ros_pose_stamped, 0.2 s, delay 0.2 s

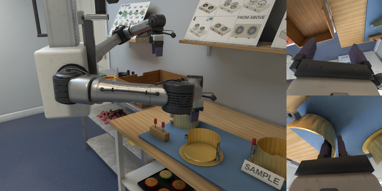R 555 -78 69, 0 0 -100, 23 -97 0, 20. L 452 258 333, 0 0 -100, 0 -100 0, 94. Base. Camera 192 -1015 531, 13 93 -33, 99 -14 -2
right_pose: {position: {x: 0.5545, y: -0.0782, z: 0.0690}, orientation: {x: -0.993, y: -0.115, z: 0.001, w: 0.001}}
right_gripper: {position: 0.0202}
left_pose: {position: {x: 0.4524, y: 0.2584, z: 0.3332}, orientation: {x: 1.000, y: 0.001, z: 0.000, w: 0.000}}
left_gripper: {position: 0.0940}
base: {forward: 0.0000, left: 0.0000, turn_left: 0.000}

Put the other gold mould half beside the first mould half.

right_pose: {position: {x: 0.5549, y: -0.0785, z: 0.0690}, orientation: {x: -0.993, y: -0.115, z: 0.001, w: 0.001}}
right_gripper: {position: 0.0002}
